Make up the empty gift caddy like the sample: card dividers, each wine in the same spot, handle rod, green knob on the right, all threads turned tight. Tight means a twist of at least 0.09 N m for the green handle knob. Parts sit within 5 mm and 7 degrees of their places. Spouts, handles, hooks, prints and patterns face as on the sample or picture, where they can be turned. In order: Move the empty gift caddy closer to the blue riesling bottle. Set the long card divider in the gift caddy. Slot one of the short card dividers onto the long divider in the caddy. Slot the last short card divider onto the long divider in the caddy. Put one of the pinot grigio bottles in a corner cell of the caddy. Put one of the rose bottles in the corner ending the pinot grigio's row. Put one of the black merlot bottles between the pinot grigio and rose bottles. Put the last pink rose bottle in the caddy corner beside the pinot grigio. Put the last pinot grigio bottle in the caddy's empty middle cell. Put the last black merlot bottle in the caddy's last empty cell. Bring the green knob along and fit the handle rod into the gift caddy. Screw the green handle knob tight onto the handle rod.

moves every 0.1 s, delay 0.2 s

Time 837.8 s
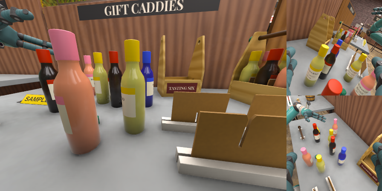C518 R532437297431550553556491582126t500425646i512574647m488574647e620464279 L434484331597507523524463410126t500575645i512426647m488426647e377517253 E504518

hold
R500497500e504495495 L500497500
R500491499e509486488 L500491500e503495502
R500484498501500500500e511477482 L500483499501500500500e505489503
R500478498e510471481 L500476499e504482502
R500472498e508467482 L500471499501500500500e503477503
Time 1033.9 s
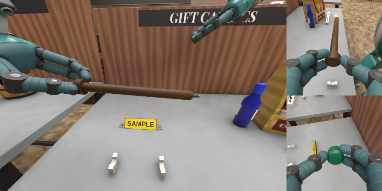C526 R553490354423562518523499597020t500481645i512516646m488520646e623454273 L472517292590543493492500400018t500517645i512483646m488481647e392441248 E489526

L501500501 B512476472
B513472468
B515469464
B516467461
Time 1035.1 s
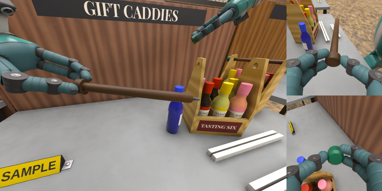C526 R553490354423562518523500597020t500481645i512516646m488520646e623454273 L472517292590543493492499400018t500517645i512483646m488481647e392441248 E489526

B515470465
B513474469
B511478474
B509481478
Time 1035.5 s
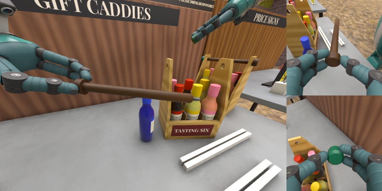C526 R553490354423561518523500597020t500481645i512516646m488520646e623454273 L472517292590543493492499400018t500517645i512483646m488481647e392441248 E489526

B507485483
B505490489
Rt500521491i500487496m500480492 B503495494
hold
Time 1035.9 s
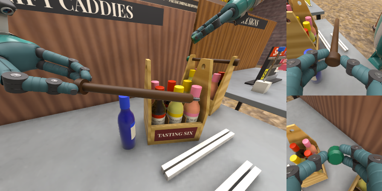C526 R553490354423561518523500597020t500481645i512516646m488520646e623454273 L472517292590543493492499400018t500517645i512483646m488481647e392441248 E489526

hold
hold
Ri500486495
hold
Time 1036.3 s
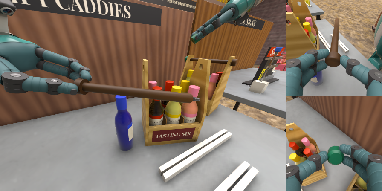C526 R553490354423562518523500597020t500482645i512517646m488520646e623454273 L472517292590543493492499400018t500517645i512483646m488481647e392441248 E489526

hold
hold
R500502499507494501500 L495500502500499499500
R502506497514488503500e506516498 L490500506500497499500
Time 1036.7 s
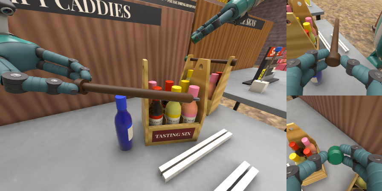C526 R553490354423561518522498598020t500482645i512517646m488520646e623454273 L472517292590543493493499400018t500517645i512483646m488481647e392441248 E489526

R505512491517484508500e511528495 L480500511500495498500
R507515485518482513500e513535492 L472498515500493497500
R508517480517483516500e513534489 L468497518500493496500
R509518476516484518500e511536488 L466495519500494496500
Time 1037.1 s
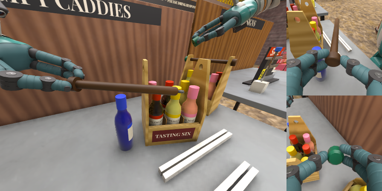C526 R554494350414548513502477597020t500482645i512517646m488520646e627464271 L464516296592540499500499400018t500517645i512483646m488481647e389443245 E489526

R509520474516485519500e509547488 L467495520500495497500
R509522472516486519500e506555486 L469494521500496498500t500480491m500521491
R510524471515487519500e501557486 L471494522500497499500
R507523474517489518500e496553487 L478495522500497499500
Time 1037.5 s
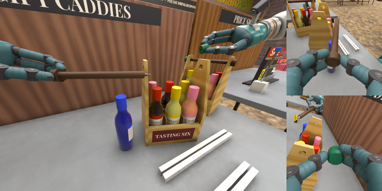C526 R558502338402521501491453588020t500481645i512517646m488520646e631484265 L450514305593536507507499400018t500517645i512483646m488481646e386446244 E489526

R503523478518492515500e491549489 L487499521
R499519487518495509500e489541492 L496502516
R497512494517497505500e488531496 L502502511
R497507498511499502500e492517499 L502503505
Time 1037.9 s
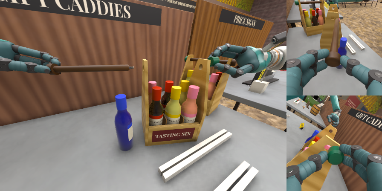C526 R560511329400501491493430571020t500481645i512517646m488520646e628505260 L443513314593535509510499400018t500517645i512483646m488481646e388449247 E489526

Re497505500 L501500502
hold
R500501500
hold
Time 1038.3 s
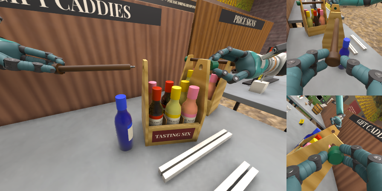C526 R559513328400500490494423563020t500481645i512517646m488520646e626509260 L444514315593535509510499400018t500517645i512483646m488481646e389450249 E489526

L501500500500499500500
L503500499500498500500
L506500498500497501500
L509500498500497501500
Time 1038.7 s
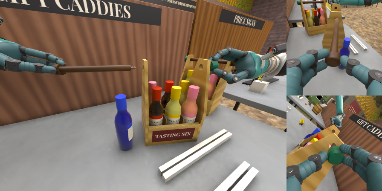C526 R559513328400500490494423564020t500481645i512517646m488520646e626509259 L445514315593535511512499401018t500517645i512483646m488481646e389450248 E489526

L510500499499497501500
L510500499
L509500500500499500500
L509500501
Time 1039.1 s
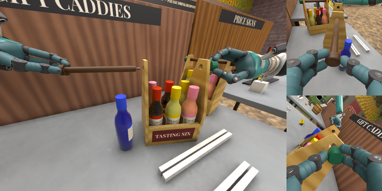C526 R559513328400500490494423564020t500481645i512517646m488520646e626509260 L448514315592537514515498401018t500517645i512483646m488481646e388447247 E489526

L508500501
L508500500
L507499500
L505499501
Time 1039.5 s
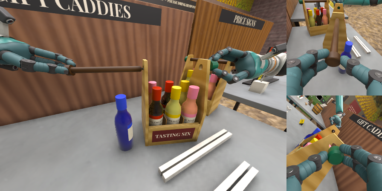C526 R559513328400500490494423564020t500481645i512517646m488520646e626509260 L452514315592537514516499401018t500517645i512483646m488481646e389447248 E489526

L503500501
L502500500
L501500500
hold
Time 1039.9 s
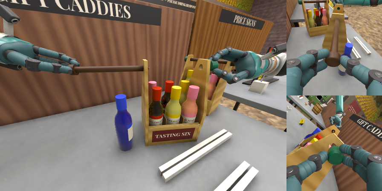C526 R559513328400500490494423564020t500481645i512517646m488520646e626509259 L454514315592537514516499401018t500517645i512483646m488481646e390447248 E489526

hold
L505500500
L511500501
L519500502
Ri500485494 L525500503
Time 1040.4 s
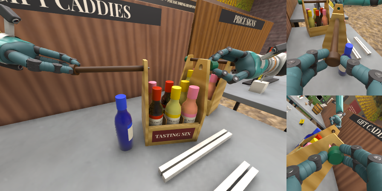C526 R559513328400500490494423564020t500481645i512517646m488520646e626509260 L455514315592537514516499401018t500517645i512483646m488481646e390447249 E489526

L529499503
L531500503
L531500503
L532500503
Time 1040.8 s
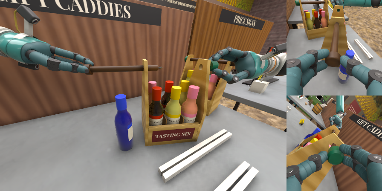C526 R559513328400500490494423564020t500481645i512516646m488520646e626509259 L467514317592537514516499401018t500517645i512483646m488481646e394447253 E489526

L531500503
L531500503t500481492
L528500503
L524499502
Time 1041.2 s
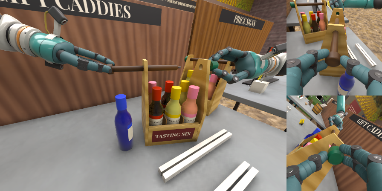C526 R559513328400500490494423564020t500481645i512516646m488520646e626509260 L480514318592537514516499401018t500517645i512483646m488481646e399447258 E489526

L516500501
L510500501
hold
hold
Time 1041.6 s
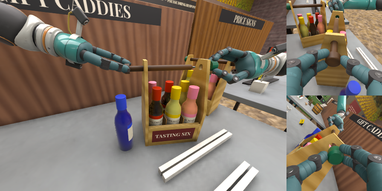C526 R559513328400500490494423564020t500481645i512516646m488520646e626509260 L490514319592537514516499401018t500518645i512484646m488481646e403448261 E489526

hold
L500500500
hold
L501500500
L502500500
L504499501500500501500
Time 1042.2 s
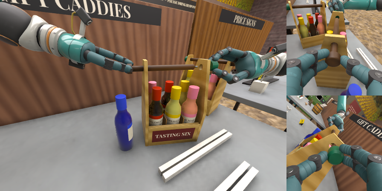C526 R559513328400500490494423564020t500481645i512516646m488520646e626509260 L491514319592537514516499401018t500518645i512484646m488482646e403448261 E489526

L506499501500501501500
L507500501
L507501501
L506500501
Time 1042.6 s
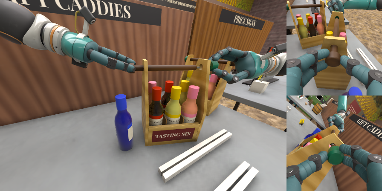C526 R559513328400500490494423564020t500481645i512516646m488520646e626509260 L493514319592538513515499401018t500518645i512484646m488482646e405448262 E489526

L506500501
L506500500
L505500500
hold
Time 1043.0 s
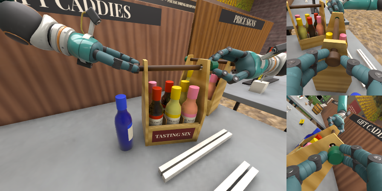C526 R559513328400500490494423564020t500481645i512516646m488520646e626509260 L495514320592538513515499401018t500518645i512484646m488482646e406448263 E489526

L501500500
L501500500500500499500
L501500500500500498500
L500500500500501496500
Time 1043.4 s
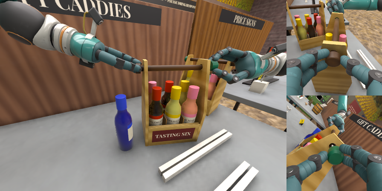C526 R559513328400500490494423564020t500481645i512516646m488520646e626509260 L496514320592537513515499401018t500518645i512484646m488482646e406448263 E489526

L500501500501501493500
L500501500501501491500
L500501500501501489500
L501501500501501488500
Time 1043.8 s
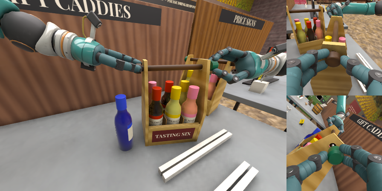C526 R559513328400500490494423564020t500481645i512516646m488520646e626509259 L496514320595528513514498401018t500518645i512484646m488482646e404454263 E489526

L502502500501501488500
L502502500501502489500
L501501500501502490500
L501501500501501493500
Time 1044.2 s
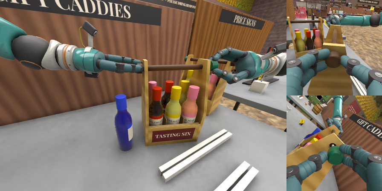C526 R559513328400500490494423564020t500481645i512516646m488520646e626509259 L497514320599512511511498401018t500518645i512485646m488482646e403465264 E489526

L501501499501500496500t500479491i500510496
L501500499500500498500
hold
Lt500477489i500513494m500522490
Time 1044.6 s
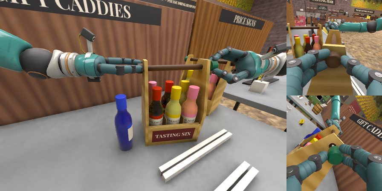C526 R559513328400500490494423564020t500481645i512516646m488520646e626509259 L497515320599505511511498401018t500518645i512485646m488482645e402469264 E489526

Lt500474487i500515493m500524489
Lt500479490i500512495m500520492
L500500500t500493498i500504499m500507499
Lt500501500i500499500m500499500
Lt500502500i500498500m500498500
Lt500503500i500497500m500497500
Lt500504500i500496500m500497500
Lt500506500i500490500m500493501
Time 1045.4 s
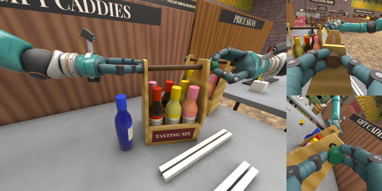C526 R559513328400500490494423564020t500481645i512516646m488520646e626509260 L497515320599505510510498401022t500520645i512483646m488479646e403469264 E489526

Li500492500m500495501
Li500495500m500498501
hold
hold
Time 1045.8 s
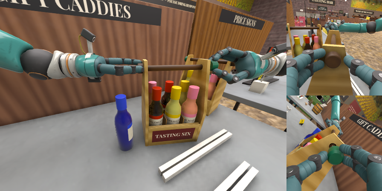C526 R559513328400500490494423564020t500481645i512516646m488520646e626509260 L497515320599505510510497401035t500526645i512475647m488474646e403469264 E489526

L498500500
L496500499
hold
hold
hold
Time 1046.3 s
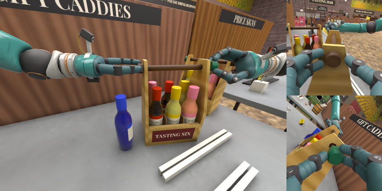C526 R559513328400500490494423564020t500481645i512516646m488520646e626509260 L496515320599505510511497401036t500527645i512474647m488474647e402469264 E489526

L503501501502500499500t500496500i500504500m500505500
L504502502503500497500t500488500i500512500m500512500
Lt500488500i500512500m500512500
Lt500496499i500503499m500504499
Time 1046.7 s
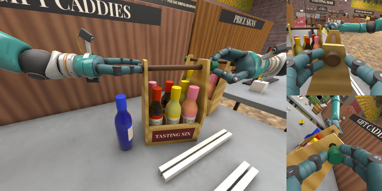C526 R559513328400500490494423564020t500481645i512516646m488520646e626509260 L497515320599503510510499401031t500525645i512476647m488477647e403471264 E489526

Lt500489494i500507496m500510495
Lt500479489i500515493m500517492
Lt500475487i500518492m500520491
Lt500477488i500517493
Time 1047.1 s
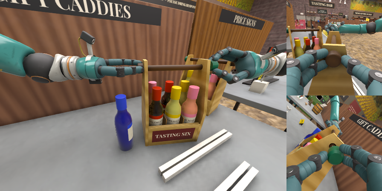C526 R559513328400500490494423564020t500481645i512516646m488520646e626509260 L497515320599502510510500401019t500518644i512483646m488482646e403471265 E489526

L501500500t500476488i500518493m500521491
Lt500475488i500519493
Lm500522491
Lt500474487
Li500520492
Lt500473486m500523490
Li500521491m500524490
hold
L501500500
L502500500
hold
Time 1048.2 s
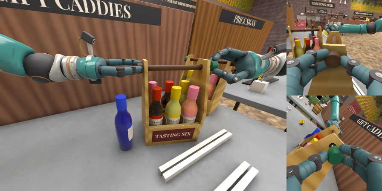C526 R559513328400500490494423564020t500481645i512516646m488520646e626509260 L498515320599502511511500401018t500517644i512483645m488483646e403472265 E489526

hold
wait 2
R499500499
R498500498e498507498
R498501497e497509497
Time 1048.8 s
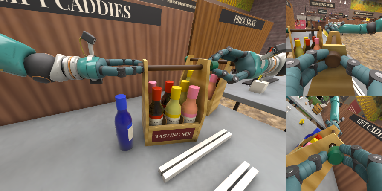C526 R559513328400500490494423564020t500481645i512516646m488520646e626509259 L498515320599502511511500401017t500517644i512483645m488483646e403472265 E489526

R497501496500499501500e497508497
R497500497e497507498
R496501498e497508498
R496500499e496507498 Le503497502
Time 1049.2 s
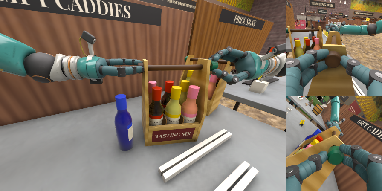C526 R558513327401500490494423564020t500481645i512516646m488520646e625513258 L498515320599502511511500401017t500517644i512483645m488483646e403471265 E489526

R496500499e496506499
R496500499e496506499
R495501499e496507499
R495500500e495507499
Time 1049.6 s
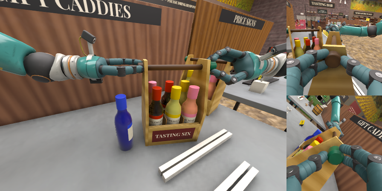C526 R556514326401500490494423564020t500481645i512516646m488520646e623516258 L498515320599502511511500401017t500517644i512483645m488483646e403471265 E489526

R496499500e496505499
R496500499
hold
R498500500i500485494m500481493
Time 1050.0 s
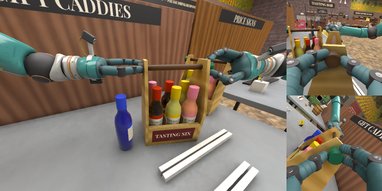C526 R554514326401500490494423564020t500481645i512516646m488520646e622518258 L498515320599502511511500401017t500517644i512483645m488483646e403471265 E489526

R500500500 L500500500
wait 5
R500499500492500499500t500523489i500483493m500480492
R499499500482500498500t500524489m500479492e500500500
R499499500467500496500e499501500
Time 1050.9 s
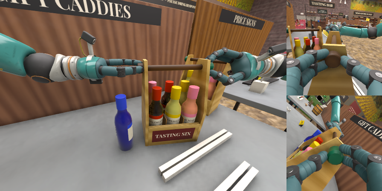C526 R554514326401499490493426567020t500481645i512516646m488520646e622518258 L498515320599502511511500401017t500517644i512483645m488483646e403471265 E489526

R500499500453500495500e500500500
R500499500447500494500e500500500
R500499500446499494500e499501501
R499499500446499495500e500499501
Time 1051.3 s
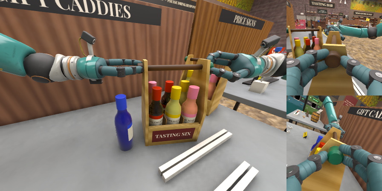C526 R554513326400500490491471595019t500481645i512516646m488520646e622518258 L498515320599502511511500401017t500517644i512483645m488483646e403471265 E489526

R499499500446500495500e501498500
R500499500445500494500e499500500
R500499500445499494500e498501501
R500499500446499494500e500500501
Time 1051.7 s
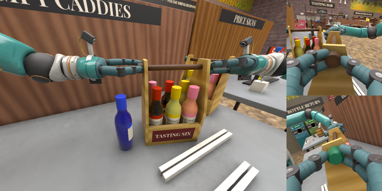C526 R554513327400500490491551586019t500482645i512516646m488520646e622518258 L498515320599502511511500401017t500517644i512483645m488483646e403471265 E489526

R500500500446500494500e500499501
R500500501445500494500e499500500
R500500501445500495500e498501501
R500500501446500495500e501499501
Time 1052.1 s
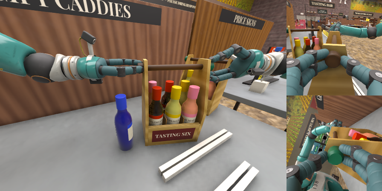C526 R554513327401500490498598520019t500482645i512516646m488520646e621517259 L498515320599502511511500401017t500517644i512483645m488483646e403471265 E489526

R500500500446500494500e501498500
R500500500445500494500
R500500500445500494500
R500500500446500494500
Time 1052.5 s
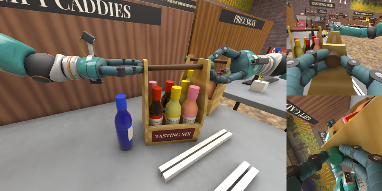C526 R554514327401500490506581442019t500482645i512517646m488520646e622516259 L498515320599502511511500401017t500517644i512483645m488483646e403471265 E489526

R500500500450500495500
R500500500468500497500 Lm500524488
hold
hold
